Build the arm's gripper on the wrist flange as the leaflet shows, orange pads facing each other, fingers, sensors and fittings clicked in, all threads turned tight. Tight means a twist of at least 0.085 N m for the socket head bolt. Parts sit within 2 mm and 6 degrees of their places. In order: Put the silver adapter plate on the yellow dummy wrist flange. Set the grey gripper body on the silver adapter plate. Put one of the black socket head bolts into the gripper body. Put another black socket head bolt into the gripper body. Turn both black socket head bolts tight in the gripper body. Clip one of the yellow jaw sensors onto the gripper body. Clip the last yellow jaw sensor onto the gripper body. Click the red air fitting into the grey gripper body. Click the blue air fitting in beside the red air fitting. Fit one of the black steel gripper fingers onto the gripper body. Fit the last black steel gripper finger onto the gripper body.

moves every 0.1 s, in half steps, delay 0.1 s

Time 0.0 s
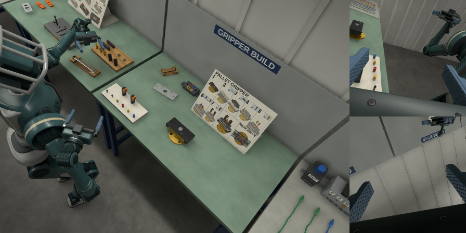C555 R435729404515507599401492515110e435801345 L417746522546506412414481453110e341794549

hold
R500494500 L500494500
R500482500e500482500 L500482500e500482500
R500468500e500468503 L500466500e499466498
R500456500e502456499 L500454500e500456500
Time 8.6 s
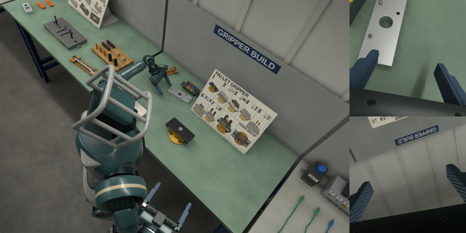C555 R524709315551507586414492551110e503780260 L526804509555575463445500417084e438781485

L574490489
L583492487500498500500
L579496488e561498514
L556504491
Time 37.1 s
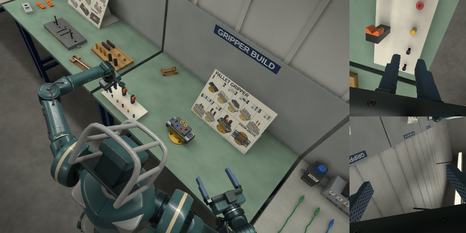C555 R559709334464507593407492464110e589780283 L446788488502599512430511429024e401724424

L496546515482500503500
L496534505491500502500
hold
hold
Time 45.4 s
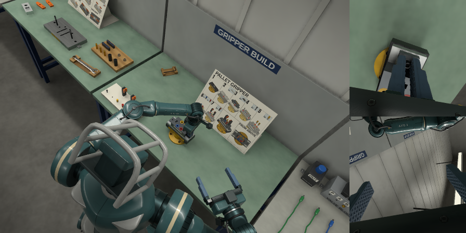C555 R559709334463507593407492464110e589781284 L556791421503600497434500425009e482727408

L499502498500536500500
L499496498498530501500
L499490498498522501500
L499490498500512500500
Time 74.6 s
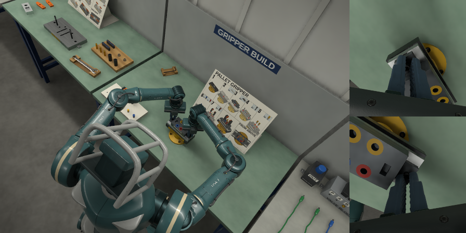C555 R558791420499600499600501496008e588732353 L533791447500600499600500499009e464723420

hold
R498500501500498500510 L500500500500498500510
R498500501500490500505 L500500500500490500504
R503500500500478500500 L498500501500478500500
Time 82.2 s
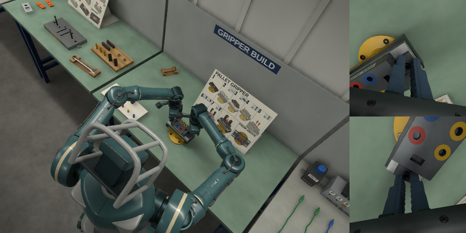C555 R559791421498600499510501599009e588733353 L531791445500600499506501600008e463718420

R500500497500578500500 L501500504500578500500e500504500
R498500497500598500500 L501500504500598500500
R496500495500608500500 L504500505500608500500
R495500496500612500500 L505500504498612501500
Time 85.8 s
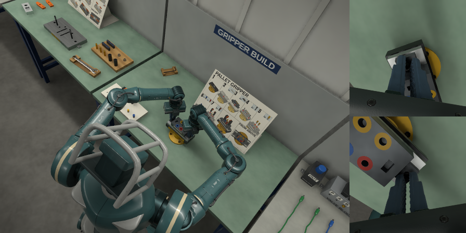C555 R558791420499600499600501503007e588732352 L533791447500600499600500507009e464723420

R498500501500516500500
hold
hold
R500500500500490500510 L500500500500490500510
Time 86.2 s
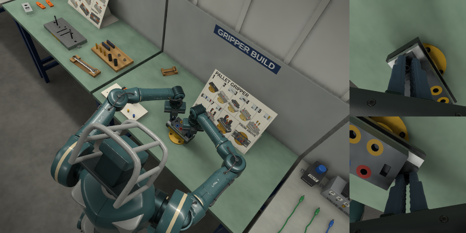C555 R558791420499600499600501496007e588732352 L533791447500600499600500500009e464723420

R501500502500476500505 L500500500500478500504
R503500500500450500500 L497500500500450500500
R506500501500422500500 L496500498500420500500
R506500501500402500500 L495500496500402500500e499484498
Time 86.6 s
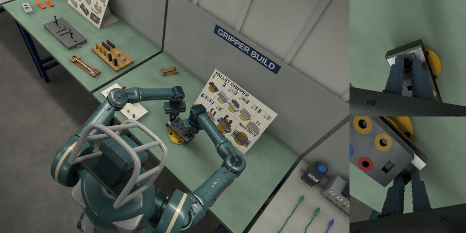C555 R558791420498600499595502533012e588733352 L532791446500600499593500537013e464722420

R505500504500392500500 L493500498500392500500
R504500505500388500500e498496501 L495500496500388500500
R504502505500390500500 L496500495500392500500
R504500505502402499500 L499500496500402500500
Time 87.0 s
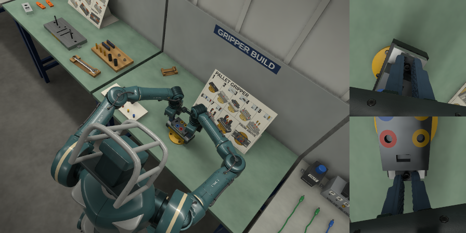C555 R559791421498600499540502592012e588733353 L531791446500600499536501593013e463718420

R501500504501420502500 L499500496500420500500
R500500503500454500500 L499500496500454500500
R500500500500484500500 L499500498500484500500
hold
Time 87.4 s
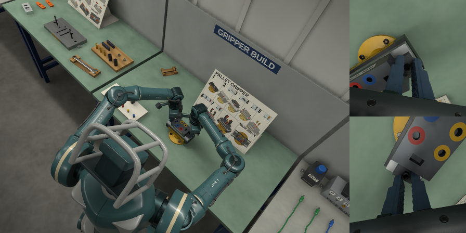C555 R559791422498600499502501600012e588733353 L531791445500600499498501600013e463717419

hold
R500500500500510500487 L501500502500510500487
R499500498500524500500 L501500502500522500500
R498500497500550500500e502494499 L501500502500550500500
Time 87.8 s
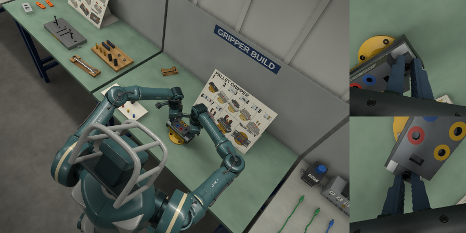C555 R559791421498600499511501599009e588733353 L531791445500600500506500600009e463718419

R498500497500578500500 L502500503498580501500
R496500495500598500500 L504500505498598501500
R496500495500608500500e503496498 L504500505499608498500
R495500496498612501500 L505500504499612498500
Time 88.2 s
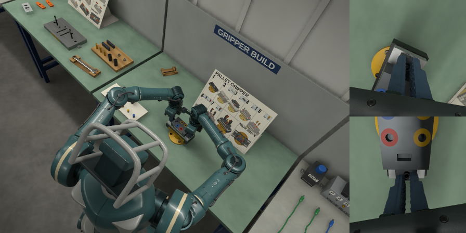C555 R559791420499600500572501569008e588732352 L532791446500600499570501572008e463720420

R493500498498610501500 L507500502500610500500
R494500499500598500500 L506500501500598500500
R496500501500580500500e500494500 L506500501499580498500
R496500501500546500500 L503500500499546498500
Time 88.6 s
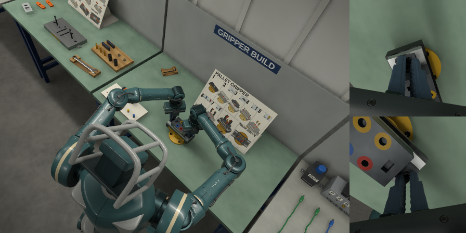C555 R558791420499600499600501503008e588732352 L533791447500600499600500507008e464723420

R498500501500516500500 L502500499500516500500
hold
hold
R500500500501490502510 L500500500500490500510
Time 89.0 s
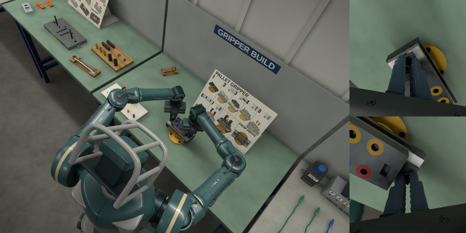C555 R558791420499600499600501496008e588732353 L533791447500600499600500499008e464723420

R501500502501476502505 L500500500500476500505
R503500500500450500500 L497500500500450500500
R501502502500422500500 L496500498500422500500
R505500504500402500500 L494500499500402500500e497486500
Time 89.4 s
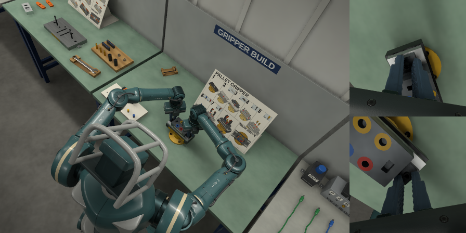C555 R558791420498600500595502532013e588733352 L532791446500600499593500536013e464722420

R505500504500390500500 L494500499500392500500
R505500504500388500500 L496500495500388500500
R504502505500390500500e498496501 L496500495500390500500
R504500505502402499500 L496498495500402500500
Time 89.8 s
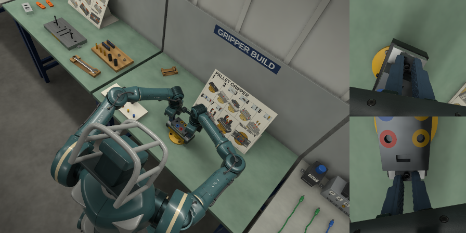C555 R559791421498600499539502592013e588733353 L532791446500600499536501593013e463719420

R501500504502420499500 L498500497500420500500
R500500503500454500500 L500500497500454500500
R500500500 L500500497500484500500
R497500500500498500500
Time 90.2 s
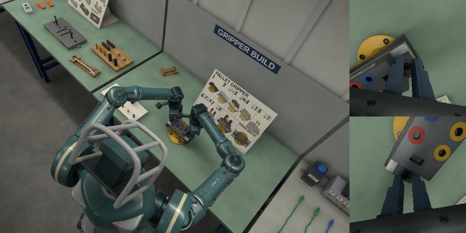C555 R559791422499600499503501600013e588733353 L531791445500600499498501600013e463718419

L500500500
R497500500500502500487 L500500500500502500487
R497500500501508502500 L500500500500510500500
R499500498501520502500 L500500500500522500500
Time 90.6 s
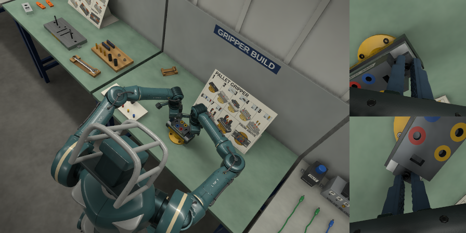C555 R559791421499600500505500600008e588733353 L531791445500600499501501600009e463718420

R499500498500550500500 L501500502500550500500
R498500497500580500500e502496499 L501500504500580500500
R496500495500600500500 L504500505500598500500
R496500495498608501500 L504500505500608500500
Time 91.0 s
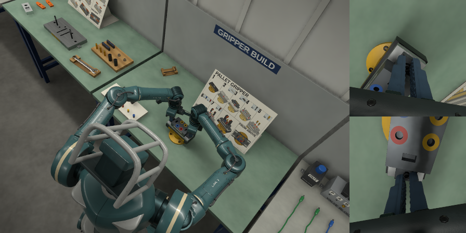C555 R559791421499600500556501583008e588732353 L531791446500600499553501585009e463720420

R495500496498612501500e502496499 L505500504500612500500
R493500498500610500500 L505500504500610500500e506506498
R493500498500598500500 L506500501500598500500
R494500499501580502500 L506500501500580500500
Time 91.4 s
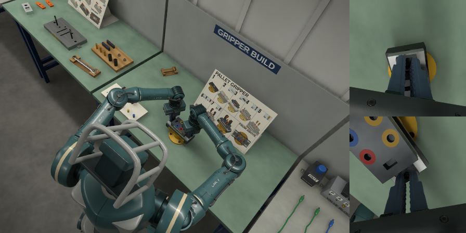C555 R558791420499600499599501517008e588732352 L532791447500600499598500520009e464722420

R496500501501546502500 L503500500500546500500
L503500500500516500500
R498500501498502501500
L500500500
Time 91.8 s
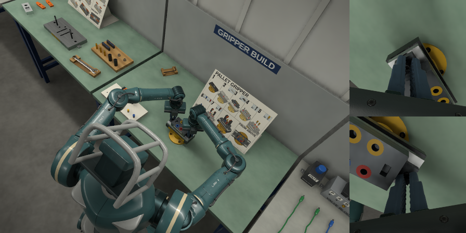C555 R558791420499600499600501496008e588732353 L533791447500600499600500499009e464723420

hold
hold
R500500500501490502510 L500500500500490500510
R500500500501476502505 L500500500500476500504
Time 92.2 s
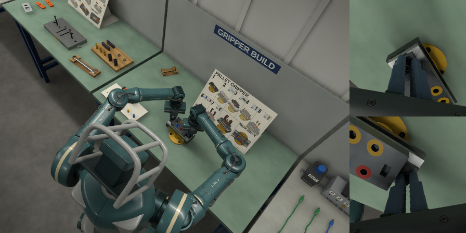C555 R557791420498600499600502499010e588732353 L533791447500600499600500502010e464722420

R503500500500448500500 L497500500500450500500
R501500502500420500500 L494500499500422500500
R505500504500402500500e500496500 L494500499500402500500
R507502502500394500500 L495500496500392500500
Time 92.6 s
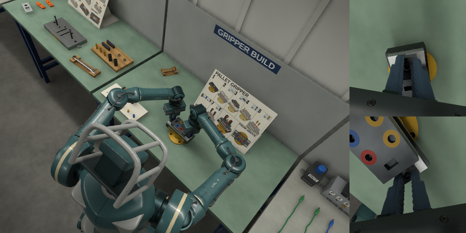C555 R558791420498600499586502551013e588732353 L532791446500600499584500554013e464721420

R505500504502390499500 L496500495500388500500
R504500505503390500500 L496500495500390500500
R504500505500402500500e498496501 L496500495500402500500
R502500503500420500500 L498500497500420500500
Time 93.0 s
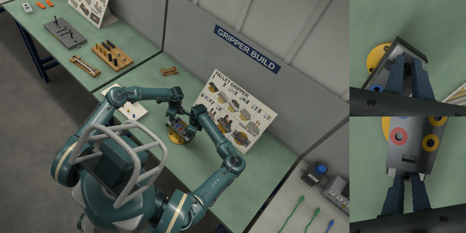C555 R559791421498600499523501597013e588733353 L531791445500600499519501598013e463719420

R500500503500452500500 L500500497500454500500
L500500497500484500500
hold
hold
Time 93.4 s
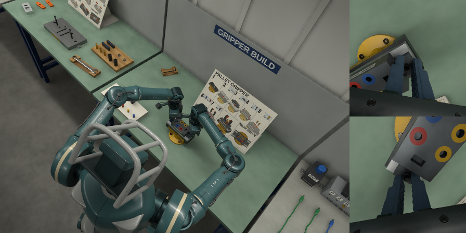C555 R559791421498600499502501600012e588733353 L531791445500600499498501600013e463718420

R500500500500510500487 L500500500500510500487
R500500500500522500500 L501500502500524500500
R499500498500550500500 L500500503498552501500
R499500496500578500500 L502500503498580501500
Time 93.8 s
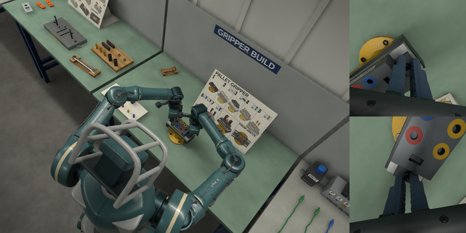C555 R559791421498600499522501597009e588733353 L531791445500600499519501598008e463719420

R496500495500598500500e503494498 L502500503500598500500
R496500495500608500500 L504500505500608500500
R495500496500612500500 L505500504500612500500
R495500496500610500500 L507500502499610498500e504506499
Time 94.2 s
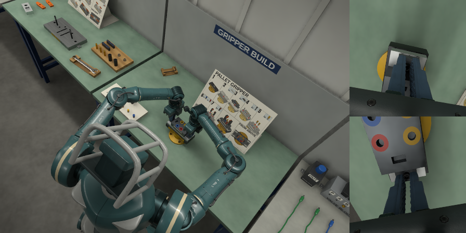C555 R558791420499600500585501553009e588733352 L532791446500600499583501555008e463722420

R494500499500598500500 L506500501499598498500
R494500499500580500500 L506500501500580500500
R497500500500546500500 L503500500500546500500
R497500500500516500500
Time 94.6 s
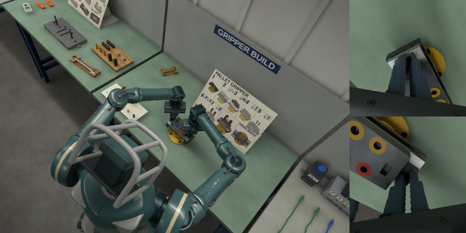C555 R558791420499600500600501497009e588733352 L533791447500600499600500500008e464723420

hold
hold
R500500500500490500510 L500500500500492500510
R500500500500476500504 L500500500500478500505
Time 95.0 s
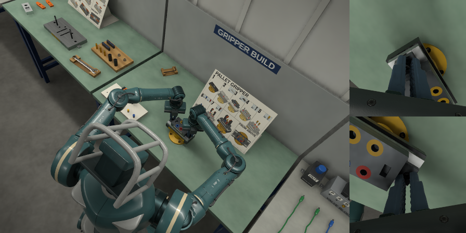C555 R558791420499600500600501498009e588733352 L533791447500600499600500502010e464723420

R503500500500448500500e500492503 L499500498500450500500
R504500502500420500500 L498500497502420499500
R507498502500402500500 L494500499502402499500
R504500502500394500500 L493498498500392500500
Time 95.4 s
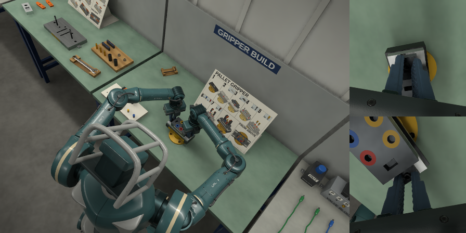C555 R558791420499600500586501551013e588733352 L532791446500600500585500553013e463721420

R504500505500390500500e498496501 L495500496500388500500
R504500505500390500500 L496500495500390500500
R504500505500400500500 L498500494500402500500
R501502504500420500500 L498500497500420500500
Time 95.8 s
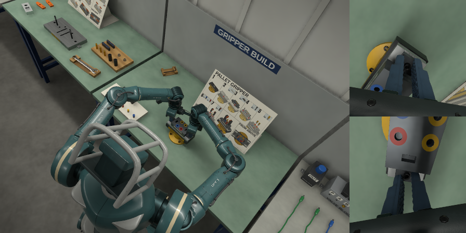C555 R559791421498600499523501597013e588733353 L531791445500600499520501598013e463719420

R500500503500454500500 L500500497500454500500
R500500500500484500500 L500500500500484500500
hold
hold
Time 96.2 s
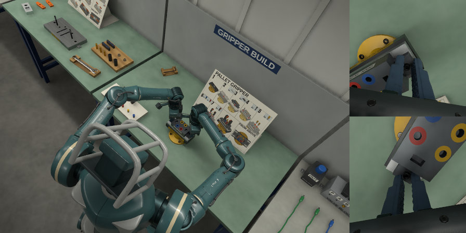C555 R559791422499600499502501600013e587733353 L531791445500600499498501600013e463718420

R497500500500510500487 L500500500500510500487
R499500498500524500500 L500500500500524500500
R498500497500550500500 L500500503500552500500
R498500497500578500500e505494496 L500500503498578501500e503506500
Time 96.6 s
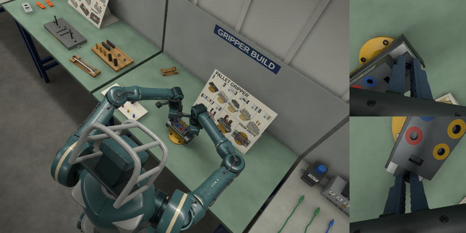C555 R559791421499600499522501597008e588733353 L531791445500600499519500598009e463719420

R496500495500598500500 L502500503498598501500
R496500495500608500500 L504500505500608500500
R495500496500612500500e502496499 L505500504499612498500
R493500498500610500500 L505500504499610498500
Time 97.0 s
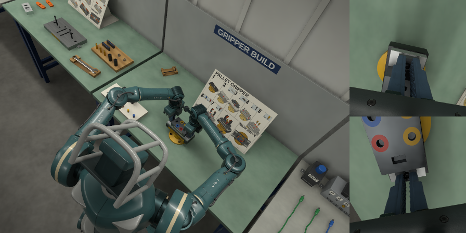C555 R558791420499600500585501552008e588732352 L532791446500600499584501555009e463721420

R493500498498598501500 L506500501500598500500
R494500499500580503500 L506500501500578500500
R496500498501546502500 L503500500500546500500
R497500500500516500500
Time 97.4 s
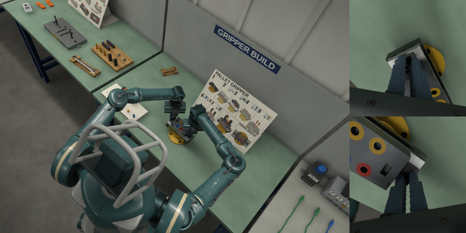C555 R558791420499600500600501497008e588733352 L533791447500600499600500500009e464723420

hold
hold
R499500498500490500510 L500500500500492500510
R500500500500476500505 L500500500500478500504
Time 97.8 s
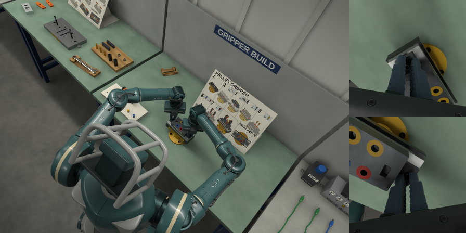C555 R558791420499600500600501498007e588733352 L533791447500600499600500502013e464723420

R500500500498448501500e500494500 L497500500500448500500
R504500502498420501500 L496500498500420500500
R507500502500400500500 L494500499500402500500e494484499
R505500504503392500500 L496500498502392499500
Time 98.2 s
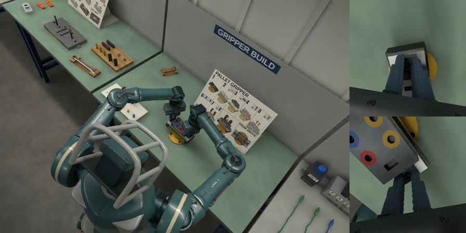C555 R558791420498600499586502551013e588732353 L532791446500600499584501554013e464721420

R505500504503390500500 L496500495500390500500
R504500505500390500500 L495500494500390500500
R502500506499402498500e495494506 L496500495500402500500
R501500504500420500500 L499500496500420500500
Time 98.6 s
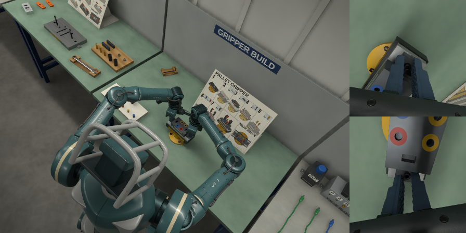C555 R559791421498600499523501597013e588733353 L531791445500600499520501598013e463719420

R501500502500454500500 L500500497500454500500
R500500500500484500500 L500498500500484500500
L500500500
R498500501
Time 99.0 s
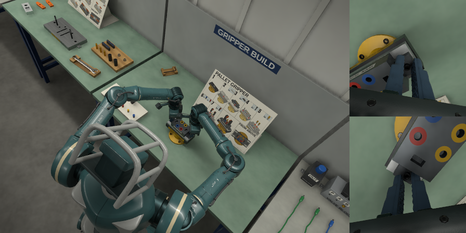C555 R559791421498600499502501600012e587733353 L531791445500600499499501600013e463718419

R498500501501502502487 L500500500500502500487
R500500500501508502500 L500500500500510500500
R500500500500522500500 L500500500500522500500
R499500498500550500500 L500500500500550500500
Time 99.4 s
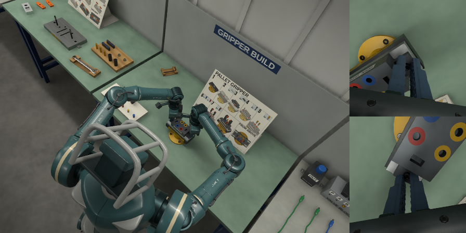C555 R559791421498600499510501599009e588733353 L531791445500600499507501600008e463718420

R498500497500578500500 L501500502498578501500
R496500495500600500500e503494498 L502500503498598501500
R496500495500608500500 L504500505500608500500
R495500496500612500500 L505500504500612500500
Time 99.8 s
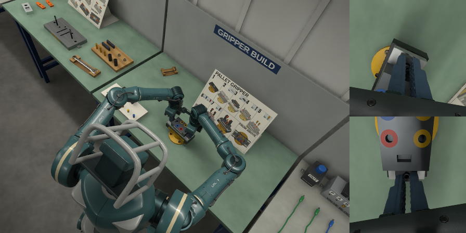C555 R559791420498600500572501569009e588732352 L532791446500600499569501572008e463721420

R493500498498610501500 L507500502500610500500
R493500498498598501500e500496500 L506500501499598498500
R494500499500580500500 L504500499499580498500
R496500501500546500500 L503500500500546500500
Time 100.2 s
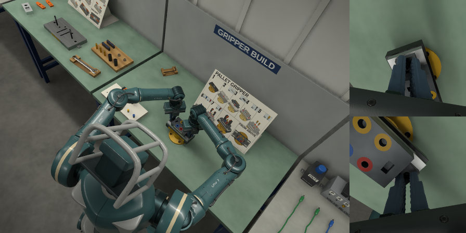C555 R558791420499600500600501503009e588732352 L533791447500600499600500507008e464723420

R497500500 L502500499500516500500
hold
hold
R500500500498490501510 L500500500500490500510
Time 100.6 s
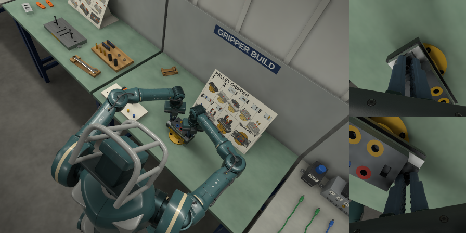C555 R558791420499600500600501496009e588732352 L533791447500600499600500499008e464723420

R500500500498478501504 L500500500500478500505
R503502500500450500500 L497500500500450500500e502488499
R501502502501420502500 L496500498500420500500
R506500501500400500500 L494500499500400500500
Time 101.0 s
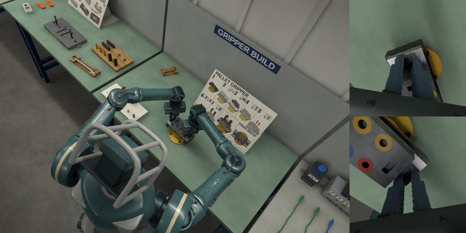C555 R558791420498600499594502533013e588733353 L532791446500600499593500536013e464721420

R507500502502392499500 L495500496500392500500
R504500505502388499500e500494500 L495500496500388500500
R504500505500390500500 L496500495500390500500
R502498506500402500500 L496500495500404500500
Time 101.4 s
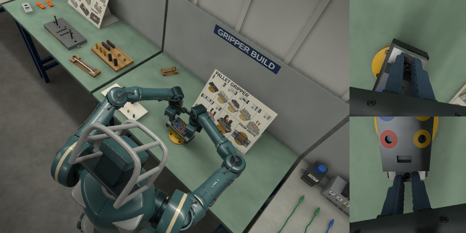C555 R559791421499600499539501592013e588732353 L531792445500600499536501593013e463719420

R501500504500420500500 L499500496500420500500
R501500502500454500500 L499500498500452500500
hold
R498500501500498500500
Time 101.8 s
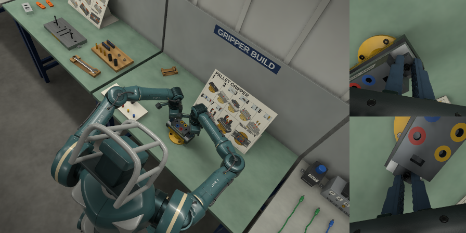C555 R559791422498600499502501600012e588733353 L531792445500600499499501600013e463718419

hold
hold
R499500498500508500488 L502500499500508500487
R499500498500522500500 L500500500500522500500
R498500497500552500500e504496495 L501500502500552500500
